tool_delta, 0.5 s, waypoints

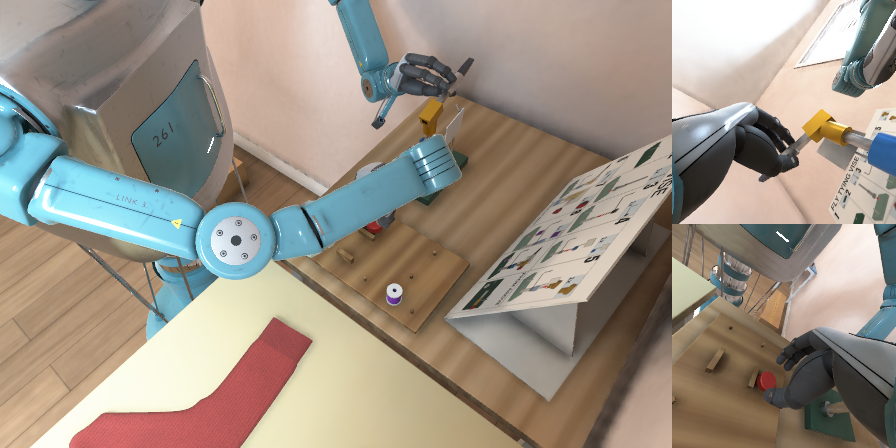R 28 665 530, 0 100 0, -57 0 82, 41, tips 15 19 124, 24 74 126, 6 75 125. L 162 520 690, 75 -8 -65, 31 92 23, 13, tips 15 -33 125, 24 -61 125, 6 -60 125. Base. Camera 1507, -5 79 60, 100 7 0

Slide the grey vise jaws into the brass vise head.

R500500500500500500501t500500500i500500500m500499500 L511499500500500500487t502482493i499509497m500509496 B500500500
